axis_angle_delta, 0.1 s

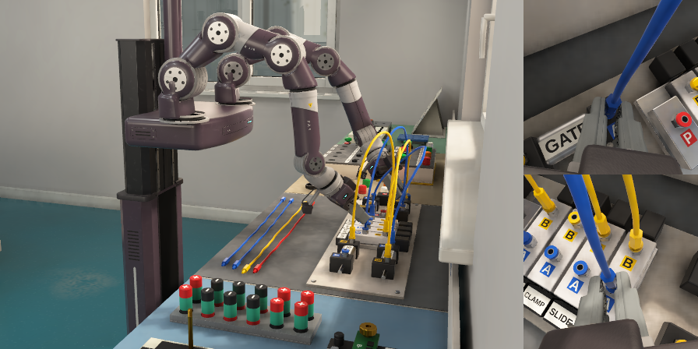R 517 -69 93, 55 42 -72, 61 -80 0, 12. L 595 196 93, 56 -44 -70, -61 -79 0, 12. Base. Camera 715 -1543 559, -30 92 -23, 95 31 0

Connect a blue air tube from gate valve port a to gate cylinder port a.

right position: 0.0 0.0 -0.8; gripper: 0.0
left position: 0.0 -0.1 -0.8; rotation: 0.07 -0.55 0.83 0.1; gripper: 0.0
base: 0.0 0.0 0.0
